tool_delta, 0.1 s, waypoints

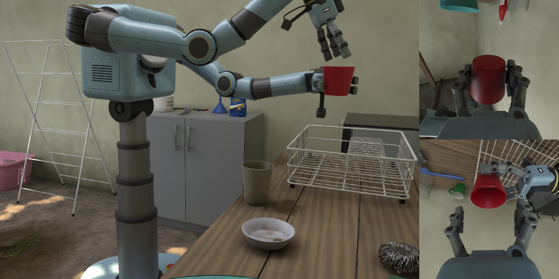R 333 -21 906, 43 90 -2, 7 -1 100, 97. L 331 50 897, -6 1 -100, 100 1 -6, 68. Camera 348, 0 21 98, 100 0 0

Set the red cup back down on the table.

R506499517 L500500500501500499497
